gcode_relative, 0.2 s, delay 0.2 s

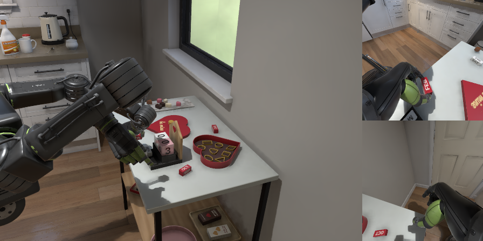R 393 -228 188, 60 -18 -78, -31 -95 -2, 41, tips 15 8 124, 15 85 125, 6 43 74, -10 41 66, -21 39 59. L 536 75 64, 52 31 -79, 69 -71 17, 28, tips 15 -17 124, 14 -76 125, 6 -44 66, -10 -40 59, -21 -40 54. Base. Camera -13 -853 709, 58 66 -47, 76 -65 2

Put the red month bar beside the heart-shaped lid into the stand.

T2 G91 G1 X-4.2 Y-9.2 Z5.3 A-5.9 B-3.0 C5.1 S12.9
T2 M100 (middle) 0.0 0.0 -1.5
T2 M100 (ring) -0.4 -0.9 -1.2
T2 M100 (little) -0.5 -1.2 -0.9
